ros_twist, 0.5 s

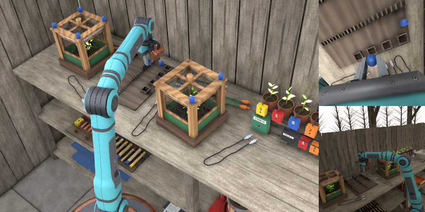R 702 287 1006, 0 0 -100, 100 -8 0, 24. Base. Camera -481 -971 2298, 51 52 -69, 66 -75 -9

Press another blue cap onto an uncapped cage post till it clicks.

twist: {linear: {x: -0.134, y: -0.128, z: 0.132}, angular: {x: 0.00, y: 0.00, z: 0.00}}
gripper: {position: 0.009}
cmd_vel: {linear: {x: 0.000, y: 0.000}, angular: {z: 0.000}}
